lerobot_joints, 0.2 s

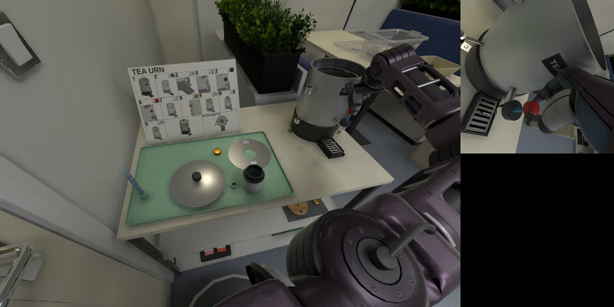R joints 95 106 -82 80 65 -74 13, 265 -691 193, -22 -12 -97, 71 -70 -7, 8, tips 13 25 104, 13 55 105, 6 37 52, -8 36 47, -18 35 43. Torso joints 572. Base. Head -37 48. Camera 113 -52 532, 54 -41 -74, -60 -80 0
{"j1.pos": 94.9, "j2.pos": 106.0, "j3.pos": -81.6, "j4.pos": 79.8, "j5.pos": 64.7, "j6.pos": -74.4, "j7.pos": 13.4, "grip.pos": 10, "thumb_x.pos": 12.6, "thumb_y.pos": 25.4, "thumb_z.pos": 104.0, "index_x.pos": 12.6, "index_y.pos": 54.6, "index_z.pos": 105.0, "middle_x.pos": 5.8, "middle_y.pos": 37.5, "middle_z.pos": 52.4, "ring_x.pos": -8.5, "ring_y.pos": 36.1, "ring_z.pos": 46.8, "little_x.pos": -18.4, "little_y.pos": 35.2, "little_z.pos": 42.7, "t1.pos": 571.6, "forward.pos": 0.0, "left.pos": 0.0, "turn_left.pos": 0.0, "pan.pos": -37.2, "tilt.pos": 47.6}

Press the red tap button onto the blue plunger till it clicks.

{"j1.pos": 93.9, "j2.pos": 105.2, "j3.pos": -80.9, "j4.pos": 78.6, "j5.pos": 65.4, "j6.pos": -75.6, "j7.pos": 12.6, "grip.pos": 0, "thumb_x.pos": 13.5, "thumb_y.pos": 33.7, "thumb_z.pos": 102.1, "index_x.pos": 13.6, "index_y.pos": 46.3, "index_z.pos": 102.9, "middle_x.pos": 5.8, "middle_y.pos": 37.5, "middle_z.pos": 52.3, "ring_x.pos": -8.6, "ring_y.pos": 36.4, "ring_z.pos": 46.8, "little_x.pos": -18.1, "little_y.pos": 35.2, "little_z.pos": 42.6, "t1.pos": 571.6, "forward.pos": 0.0, "left.pos": 0.0, "turn_left.pos": 0.0, "pan.pos": -37.1, "tilt.pos": 47.6}
